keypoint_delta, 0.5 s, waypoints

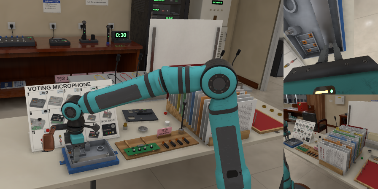R -231 690 1001, 0 100 0, 41 0 -91, 18. Base. Camera 737, 2 37 93, 100 -7 0

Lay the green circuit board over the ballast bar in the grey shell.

R598460554499500501500500501
